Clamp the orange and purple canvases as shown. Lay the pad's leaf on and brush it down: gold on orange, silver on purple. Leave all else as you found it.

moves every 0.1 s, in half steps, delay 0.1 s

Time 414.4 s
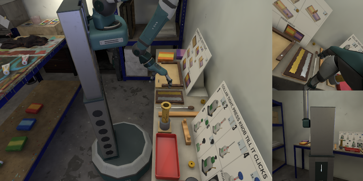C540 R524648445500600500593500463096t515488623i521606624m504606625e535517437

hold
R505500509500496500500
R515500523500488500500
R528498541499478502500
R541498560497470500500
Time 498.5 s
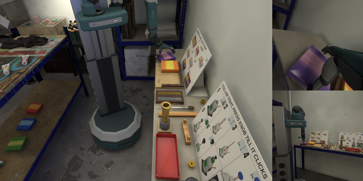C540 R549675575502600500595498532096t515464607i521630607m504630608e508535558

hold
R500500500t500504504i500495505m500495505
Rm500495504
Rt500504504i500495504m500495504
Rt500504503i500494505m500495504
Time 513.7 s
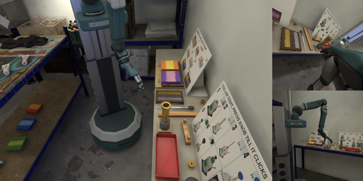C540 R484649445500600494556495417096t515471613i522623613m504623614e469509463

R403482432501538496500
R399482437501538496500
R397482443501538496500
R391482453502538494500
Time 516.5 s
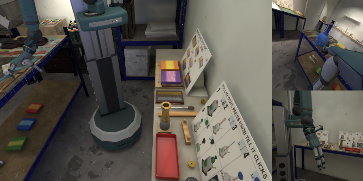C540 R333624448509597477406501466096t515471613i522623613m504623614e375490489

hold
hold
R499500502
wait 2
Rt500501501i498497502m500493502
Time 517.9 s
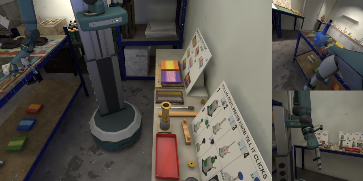C540 R330624449508597477405500468071t515487623i516603625m506544576e374490490

Rm500500499 B502500504
B506500512
B511500522
B516500531
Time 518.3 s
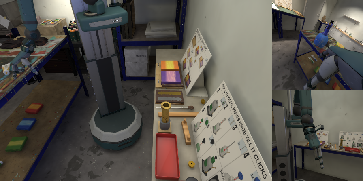C540 R333624446509597477406500466071t515487623i516603625m506544574e375490489

B520501539
R501500498 B524501548
B528501554
R503500500 B532502560
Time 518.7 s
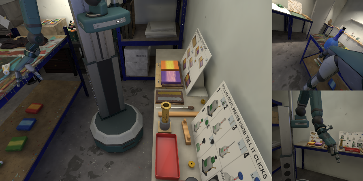C540 R349624428512597478411500455071t515487623i516603625m506544574e384490477

B535502568
B537503573
R501500498 B540503577
B541503580
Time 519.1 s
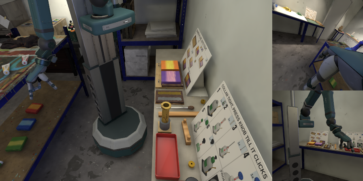C540 R381624403516597481422500438071t515487623i516603625m506544574e404490458

R503500500 B543503582
B544504586
B545504586
B545504586
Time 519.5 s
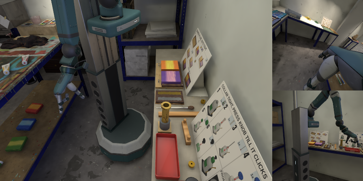C540 R425624381520597485439500421071t515487623i516603625m506544574e434490441

B544504583
B543504582
B541503578
B539503574
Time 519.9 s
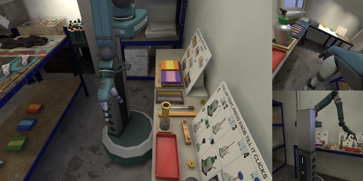C540 R474624371523597490460500408071t515487623i516603625m506544574e468490431

B536503570
B533503565
B531502558
B527502550
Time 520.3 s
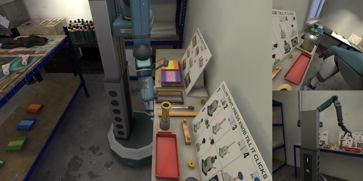C540 R514624372524597495479500402071t515487623i516603625m506544574e498490429

R498500499 B523502544
B518501536
B514501527
B509501519
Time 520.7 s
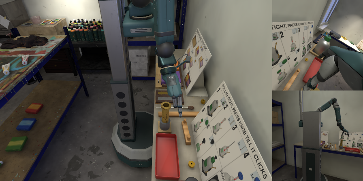C540 R538624375525597498491500400071t515487623i516603625m506544574e517490431

R499500502 B505501512
R497498500
hold
hold
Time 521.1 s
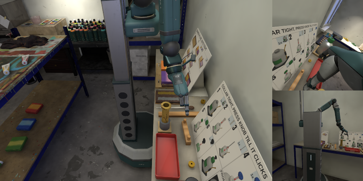C540 R543624377525597498493500400071t515487623i516603625m506544574e521490432

hold
R504518495t500507502i500492501 B500500500
R506538489t500512502i500487501
R511562481500498500500t500511501
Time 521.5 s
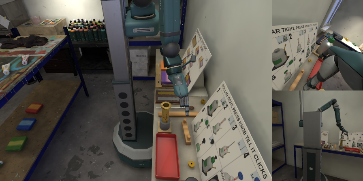C540 R543626376525597499493500400065t515491624i516597626m506544574e522491432

R516578474t500511500
R517592473t499509499i499493499
R517596473498498499500t499510500i499490500
R517594473t500511500i500489500
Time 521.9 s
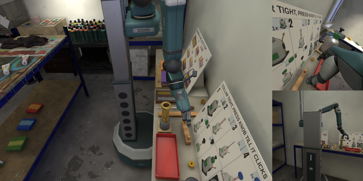C540 R546643371525597499494501400045t515505624i515586626m506544574e525505424

R516586474t500511500i500489500
R514568480500498500500t500510500i500489500
R509546486t500509500i500494500
R504522493t500498500
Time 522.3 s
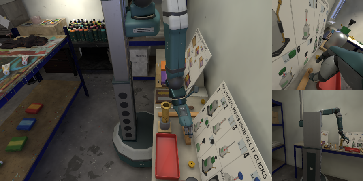C540 R550659366525597500496501400025t515518625i515573626m506544574e527522418

Rt501503499i501493498m500500499
Rt500504500i500497500m500500501
Rt500505500m500500501
Rt500501500i500502500m500500501
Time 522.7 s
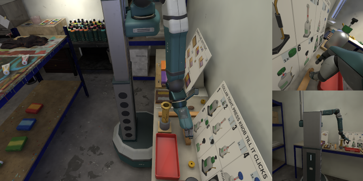C540 R550661366525597499496500400019t515522624i516568625m506543574e528526417

R500504500t500504499i500496499m500500499
R499514502t500502500i499500500m500500499
R499526502i500501500m500501500
R500530500m500500501
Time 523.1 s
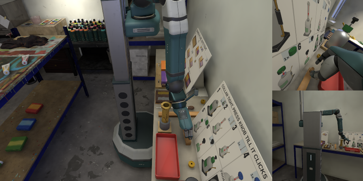C540 R550663366525597500496501400016t515525624i515568625m506543574e528527417

R500530500i500501500
R499526502
R499520502
R500512500
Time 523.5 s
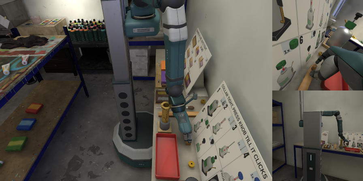C540 R550669366525597499496501400017t515525624i515570625m506543575e528533416

hold
hold
hold
Rt500505500i500496500
hold
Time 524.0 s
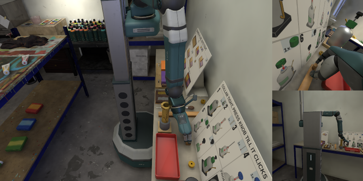C540 R550670366525597499496500400017t515525624i515569625m506543575e528534416

Rt500505500i500495500
Rt500504500i500495500
Rt500504500i500495500
Rt500504500i500495500
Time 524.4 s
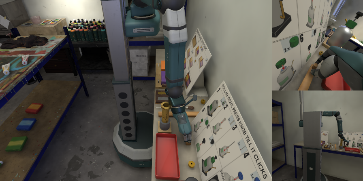C540 R550670366525597499496500400008t516531624i515564625m506543575e528534416

Rt499504500i500495500
Rt500504500i501495500
Rt500502500i500499500
Rt501503499i501496499m500500499
Rt501507497i501492497m500500497
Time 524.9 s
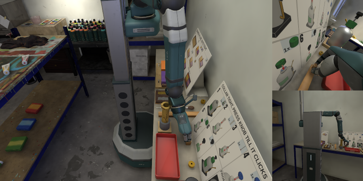C540 R550670366525597499496500400002t516534625i516560626m506543574e528534416

R500500500
Rt500508498i501492498m500500497
Rm500500497
Rm500500497
Rm500500497
hold
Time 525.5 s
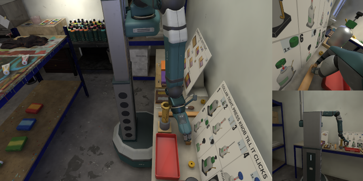C540 R550670366525597499496500400002t515535624i516558626m506544569e528534416

Rm500500497
hold
R500496500m500500497
R500484500
R500468503
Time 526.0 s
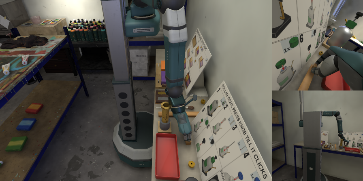C540 R550669366525597499496500400002t515535624i516558626m506544566e528534416

R502446510t501508498m500501498
R509434523500496500500
R521452554500492500500
R530480577500488500500
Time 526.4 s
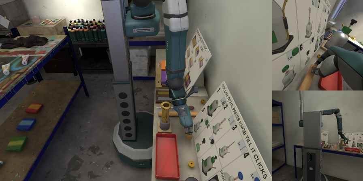C540 R551658369525597499497500400002t515534625i516558626m506545564e528524418

R528496573500490500500
R522500552501492498500
R511500527
hold
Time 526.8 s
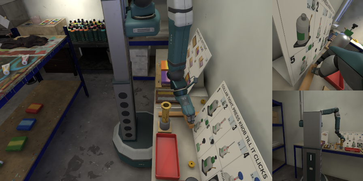C540 R555657382525597501504500400002t515534625i516558626m506545563e533520421

R503500503
hold
hold
hold
B497500503
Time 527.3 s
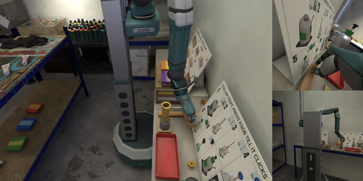C540 R556657383525597501504500400002t515534625i516558626m506545563e534519421

B490500512
Rt503509498 B480500525
R497498500 B469499539
R499498502 B460498551
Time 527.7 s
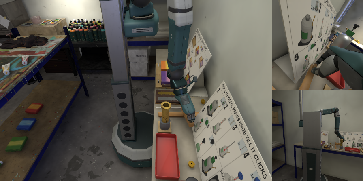C540 R555657385525597502507500400002t515534625i516558626m506545563e532519422

B451497561
B445497567
B439496573
B435495579
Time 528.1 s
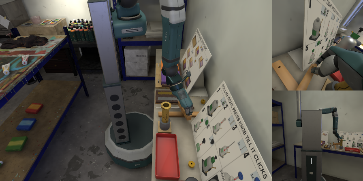C540 R554657396525597506523500403002t516534625i516558626m506545563e525519429

R502500501500498500500 B432495582
B432495581
Rt500508497 B434495579
B437495577
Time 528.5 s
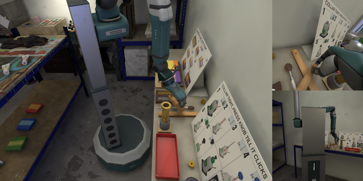C540 R548657411522597511545500411002t516534625i516558626m506545563e513520437

B441495571
B447496562
R500500500 B455497551
B464498540
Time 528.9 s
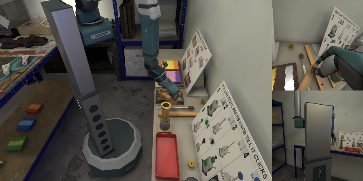C540 R541657423520597516563500422002t516534625i516558626m506545563e500520441

R503500500 B473498531
R503500500502500501500 B484499518
hold
R503500500
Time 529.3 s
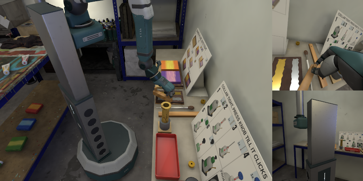C540 R535657427518597518570500429002t516534624i516558626m506545563e494519441

R502500501500500500500
hold
hold
hold
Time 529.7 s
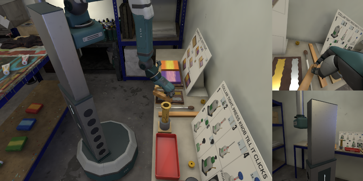C540 R536657427518597518570500428002t515534624i516558626m506545563e494519441

hold
R510494516500496500500 B500500500
R523486535502490501500
R537478559500484503500
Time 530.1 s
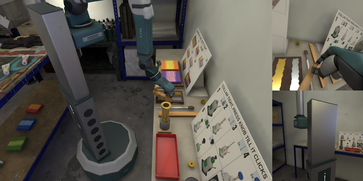C540 R536657428518597518571500429002t515534624i516558626m506545563e494519442

R547476578500478503500
R551476592500476503500
R553478599502474504500
R549482603502474504500
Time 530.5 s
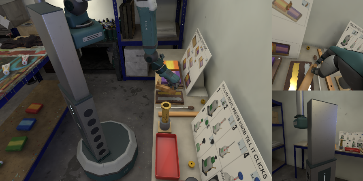C540 R545652443513597520580502440002t515534624i516558626m506545563e497515452

R547486606500474503500
R541492610500474503500
R539496610500476503500
R534500612502476504500t502509498
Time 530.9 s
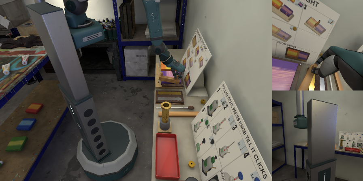C540 R554649463506597521589504455002t515534624i516558626m506545563e500513466

R532504612500476503500
R529508612500476503500
R524510611500476503500
R519514609500478503500
